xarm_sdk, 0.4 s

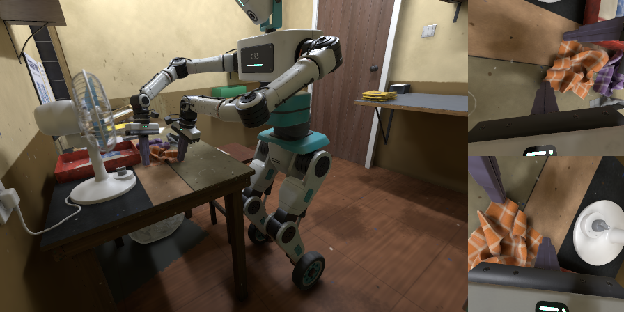R 588 -208 768, 16 25 -96, 93 30 23, 0. L 451 -157 770, 18 -34 -92, 26 -89 38, 1. Base. Camera 714 744 1134, -47 -79 -38, -84 53 -6
right.set_servo_cartesian([588.2, -207.8, 768.5, 166.4, -10.7, 110.4])
right.set_gripper_position(0)
left.set_servo_cartesian([450.8, -157.0, 769.8, 157.5, -4.1, 18.0])
left.set_gripper_position(4)
base.move(0.0, 0.0, 0.0)

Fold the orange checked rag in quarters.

right.set_servo_cartesian([589.4, -207.0, 764.8, 166.4, -10.7, 110.4])
right.set_gripper_position(19)
left.set_servo_cartesian([450.9, -157.0, 767.8, 157.6, -3.9, 18.0])
left.set_gripper_position(35)
base.move(-0.2, 0.0, 0.0)
